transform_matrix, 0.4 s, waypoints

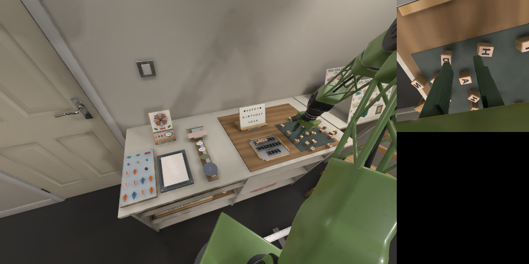R 826 4 62, -1 0 -100, 67 75 0, 33. Base. Camera 8 236 687, 59 36 -73, 52 -85 0
matrix: -0.745 0.667 -0.006 0.826 0.667 0.745 0.005 0.004 0.007 0.000 -1.000 0.062; gripper: 0.033
base: 0.000 0.000 0.000

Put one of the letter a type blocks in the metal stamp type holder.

matrix: -0.746 0.666 0.000 0.861 0.666 0.746 0.001 -0.039 0.000 0.001 -1.000 0.038
